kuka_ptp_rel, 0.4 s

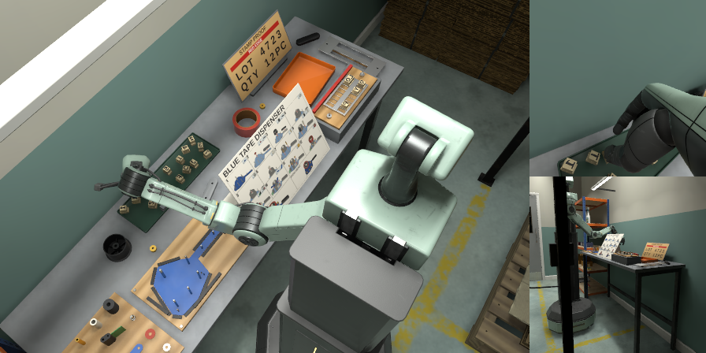R joints -108 45 66 -30 -86 69, -63 749 980, -14 18 -97, 79 61 0, 11, tips 20 35 149, 21 77 150, 8 53 89, -13 48 80. Torso joints 650. Base. Camera -426 -34 2296, 40 29 -87, 55 -84 -2

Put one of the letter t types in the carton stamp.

PTP_REL {A1 -0.45, A2 -1.21, A3 -8.29, A4 -1.03, A5 7.63, A6 5.68}
GRIP(10.7)
